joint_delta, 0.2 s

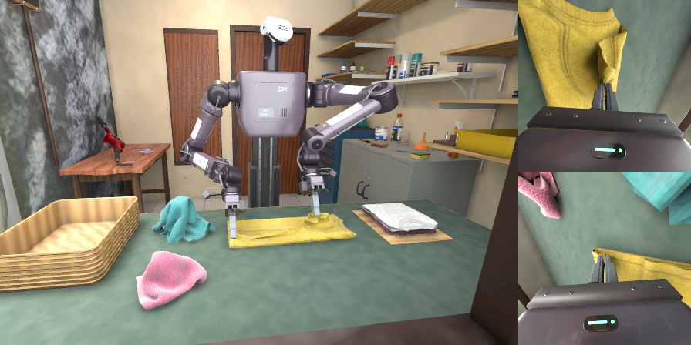R joints -14 28 -21 115 2 -58 -57, 473 -196 27, 61 -1 -79, -79 1 -61, 3. L joints 90 28 -125 119 -55 -50 85, 431 98 70, 56 -1 -83, 83 0 56, 3. Torso joints 775. Base. Camera 1250 -227 453, -95 14 -27, 15 99 0

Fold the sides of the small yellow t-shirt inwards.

R500500500502500499500498 L474486468497540439495498 T499 B500500500
